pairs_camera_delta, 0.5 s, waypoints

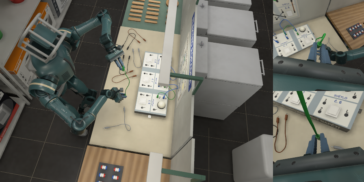R -93 37 1633, 57 8 82, 47 79 -40, 12. L -94 -153 1384, 46 81 37, -74 58 -34, 11. Base. Camera 1572, 3 -47 -88

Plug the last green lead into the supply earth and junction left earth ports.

R: position x=-21 y=+45 z=-103 rotation rx=+3.9 ry=-12.3 rz=+8.8 grip=-12 | L: position x=+28 y=-11 z=+160 rotation rx=+4.1 ry=-16.3 rz=+6.5 grip=-11 | base forward=+0 left=+0 turn_left=+0.0
